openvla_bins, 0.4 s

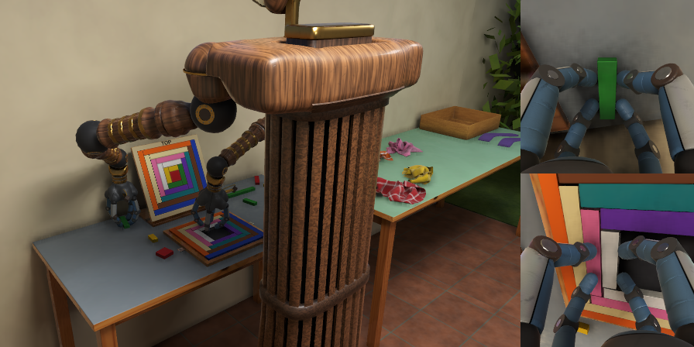R -214 209 1884, -17 83 53, -9 52 -85, 46, tips 0 -33 179, 33 0 179, 0 33 179, -33 0 179. L -586 200 1939, -1 93 36, -28 35 -90, 42, tips 0 31 179, 31 0 179, 0 -31 179, -31 0 179. Base. Camera 1715, 1 -93 -36

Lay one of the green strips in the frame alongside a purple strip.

126 127 130 128 128 128 61 128 128 128 128 128 128 127 129 127 128 128 128 128 129 128 128 128 128 27 128 126 127 125 128 126 128 131 126 131 128 126 128 128 128
